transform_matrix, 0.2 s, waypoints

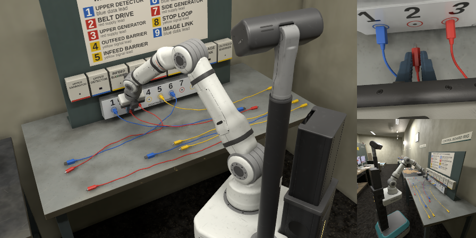R 722 -126 78, 45 -22 -86, -45 -89 0, 13. Base. Camera -336 871 936, 52 -66 -54, -81 -59 -6
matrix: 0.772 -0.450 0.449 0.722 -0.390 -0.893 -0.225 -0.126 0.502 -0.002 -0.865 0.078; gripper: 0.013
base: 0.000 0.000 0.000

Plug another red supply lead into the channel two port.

matrix: 0.769 -0.456 0.448 0.730 -0.395 -0.890 -0.227 -0.129 0.503 -0.002 -0.865 0.075; gripper: 0.000
